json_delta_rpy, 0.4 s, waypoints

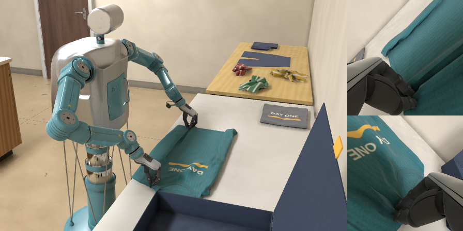R 420 -297 18, 3 0 -100, 100 1 3, 0, tips 16 36 126, 22 50 126, 8 50 127. L 426 306 16, 3 0 -100, -100 -1 -3, 0, tips 14 -34 125, 21 -48 125, 2 -48 125. Base. Camera 886 -1567 890, -26 88 -39, 96 29 1

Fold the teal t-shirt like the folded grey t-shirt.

{"right": {"position": {"x": 3.8, "y": -0.4, "z": 1.0}, "rotation": {"roll": 0.0, "pitch": 0.1, "yaw": 0.0}, "thumb": {"thumb_x": 3.0, "thumb_y": 34.5, "thumb_z": -15.9}, "index": {"index_x": -3.8, "index_y": -20.5, "index_z": -9.6}, "middle": {"middle_x": -3.2, "middle_y": -12.8, "middle_z": -7.0}}, "left": {"position": {"x": 2.8, "y": 1.4, "z": 2.0}, "thumb": {"thumb_x": 3.8, "thumb_y": -31.8, "thumb_z": -13.9}, "index": {"index_x": -3.1, "index_y": 19.7, "index_z": -9.6}, "middle": {"middle_x": 3.2, "middle_y": 8.9, "middle_z": -4.8}}}
